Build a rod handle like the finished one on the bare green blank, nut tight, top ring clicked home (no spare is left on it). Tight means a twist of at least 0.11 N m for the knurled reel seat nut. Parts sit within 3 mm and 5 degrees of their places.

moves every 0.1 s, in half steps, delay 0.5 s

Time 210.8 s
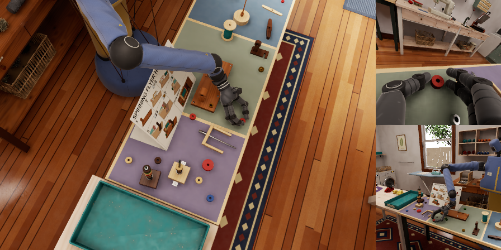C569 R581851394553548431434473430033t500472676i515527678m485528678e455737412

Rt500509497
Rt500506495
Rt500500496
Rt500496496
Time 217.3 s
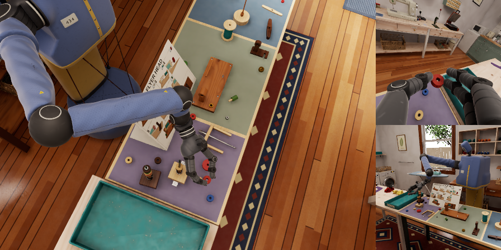C569 R525793314540548422422473444026t500476679i515527678m485522681e414693333

R471484518e509456543
R487492509501504502500e510476527
R496494505
hold
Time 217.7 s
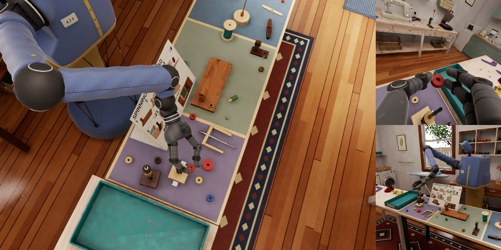C569 R510786322536547420419473448026t500476679i515527678m485522681e414669348

hold
hold
hold
R496506515
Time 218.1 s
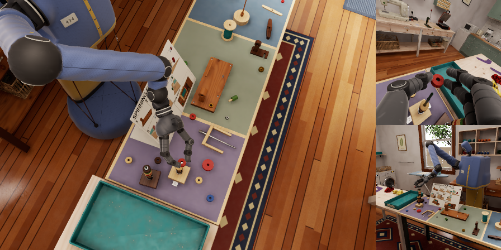C569 R506784324534548419418473449026t500476679i515527678m485522681e416662355

R492518526
R492526526
R494526519
R495524511
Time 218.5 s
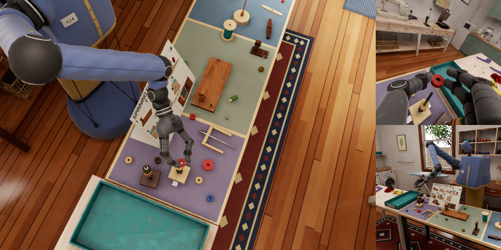C569 R506784324534548419418473450026t500476679i515527678m485522681e415662355

R496524505
R500528503
R501534504
R501540504
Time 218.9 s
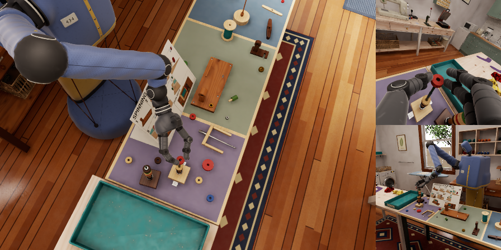C569 R504789328534548419418473449026t500476679i515527678m485522681e420664356

R500542503e526534498
R500552503e530540498
R500558503e533548494
R500556503
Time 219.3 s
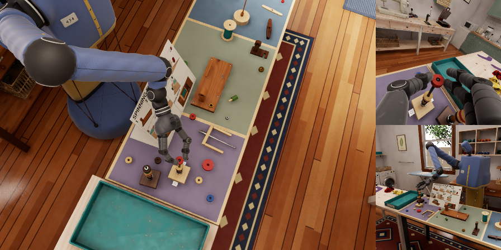C569 R504796328534548419418473450026t500476679i515527678m485522681e424669356

R500550503
R500534503
R500520503
R500510503
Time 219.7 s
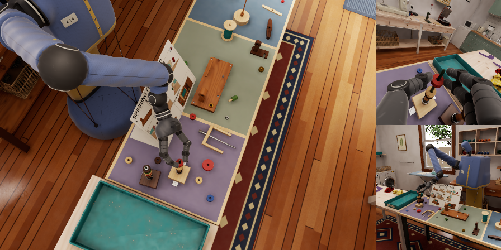C569 R504806328534548419418473450026t500476679i515527678m485523681e431677356

hold
hold
hold
hold
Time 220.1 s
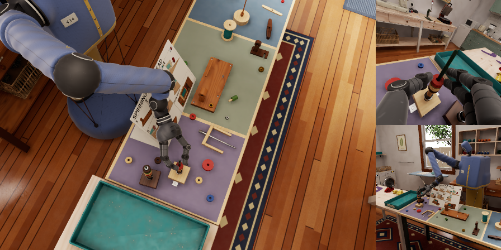C569 R504816328534548419418473450026t500476679i515527678m485522681e435683356

Rt500504499m500492498
Rt500501500m500497499
Rt500499500i500501500m500501500
Rt500498500i500503500m500502500
Rt500496500i500504500m500503500
Rt500496500i500505500m500504500
Rt500490499i500510500m500511498
Rt500493498i500507500m500508497
Rt500496498i500502500m500504498
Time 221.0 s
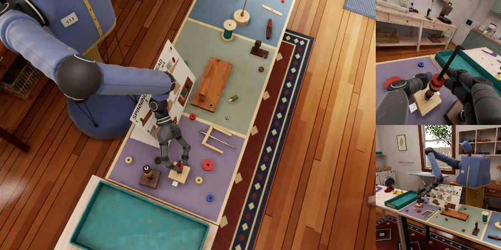C569 R504817328534548419418473450028t500475679i515528678m485524681e435684355

Rt500500499i500497500m500500499
R499496506i500494500
R497494517500508500500e526492533
R497490530500516500500e544492554
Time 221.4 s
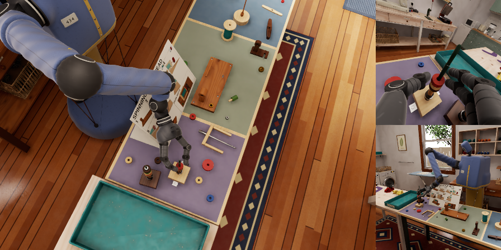C569 R504817328534548419418473450043t500468678i515536678m485531680e435684355

R500484544498524501500i500499500e554502562
R498482546500530500500e556500571
R502472516500528500500e532492548
R504464475500518500500e497490507
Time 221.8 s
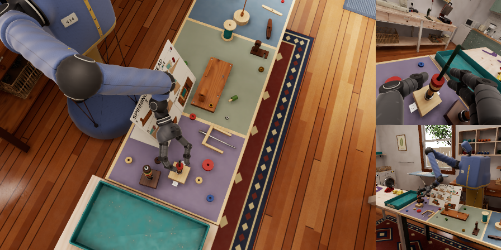C569 R504817329533548419418473450045t500466677i515533678m485533679e437683358

R505458435500510500500
R507454414
R503444409
R496432416500498500500
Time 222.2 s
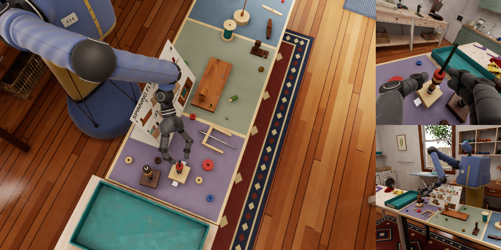C569 R503813336516548414409473468044t500466677i515532678m485533679e446680371

R483420438500488500500
R465412459500478500500e388432455
R450406482500472500500e368424457
R443402499501470502500e347426455
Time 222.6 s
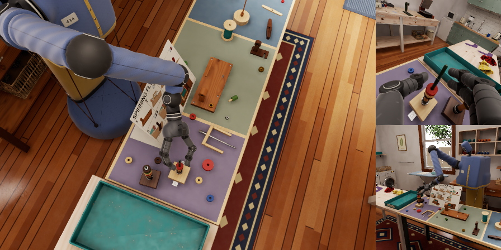C569 R504805321512548413408473472044t500466677i515532678m485533679e437675364

R440406509503468500500e332438456
R438412513503468500500
R436430517501470502500
R438452520501472502500
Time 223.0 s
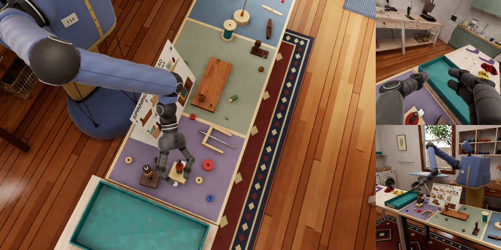C569 R498785308524549416413473460044t500466677i515532678m485533679e413660355

R437480526503474500500
R434518535503478500500e383532454
R438552540500484500500e426556445
R452576542500490500500e462594424
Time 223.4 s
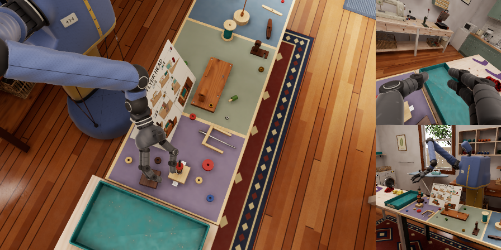C569 R485767310542550424425473440044t500466677i515532678m485533679e376648346

R461590538e483624408
R466592532501496502500e500608428
R467592533
R467590536500496500500
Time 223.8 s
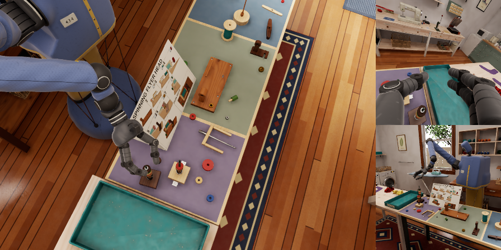C569 R472770317554550432435473429044t500466677i515532678m485533679e352653337

R466594539500496500500
R464596539500496500500e545566473
R465598537500496500500e552566477
R465598537500496500500
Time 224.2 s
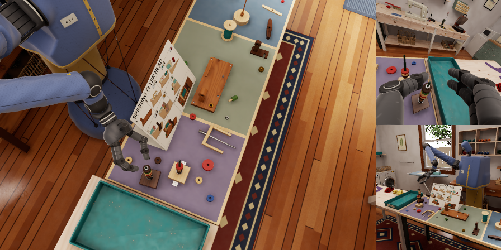C569 R464787323555551434438473426044t500466677i515532678m485533679e355673323

R469588535
R479556525500498500500e527560483
R491526519e495542484
R492510513e488528487
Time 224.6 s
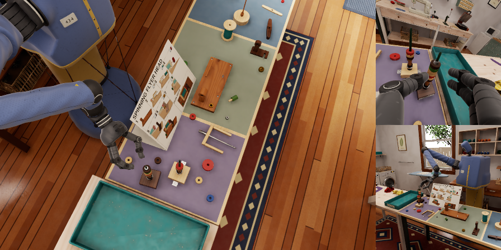C569 R457808330558551436440473425044t500466677i515532678m485533679e367685319

R496508515
R496510515
R498512514e496524491
R497510512e489526488
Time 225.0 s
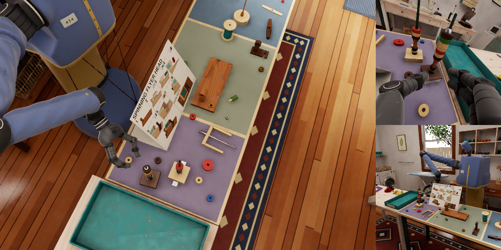C569 R451825335559551437441474423044t500466677i515532678m485533679e376697316

R495510514500500500500e499526491
R495512516e505526494
R495512516e508528494
R498514521500498500500e487552482
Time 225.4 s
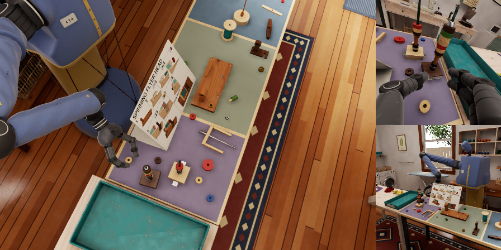C569 R450828336559551438442474423044t500466677i515532678m485533679e378700315

R502516526e446604463
R497514517e417634456
R487512507e400634461
R481526514497500500500e406614479
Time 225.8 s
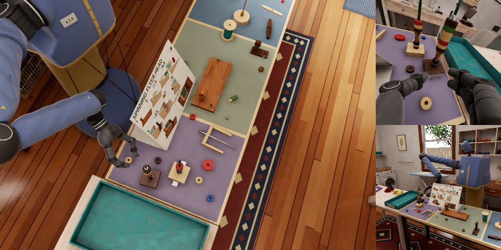C569 R449831337559552438442474423044t500466677i515532678m485533679e380705314

R479542525497498500500e475556493
R483548532e547504508
R495540528e574486511
R498522518e559490509
